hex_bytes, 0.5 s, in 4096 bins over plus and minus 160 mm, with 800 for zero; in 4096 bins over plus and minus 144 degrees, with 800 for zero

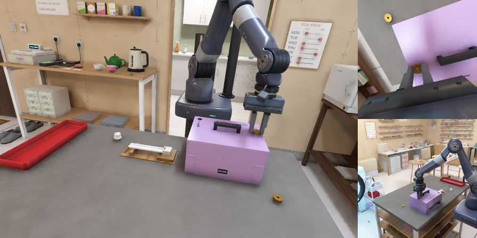R 277 281 604, 0 100 0, -98 0 19, 23. Base. Camera 1290, 2 39 92, 100 -6 0

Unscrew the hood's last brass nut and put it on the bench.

7F87FC7FD7FA7FD478EC5800800800
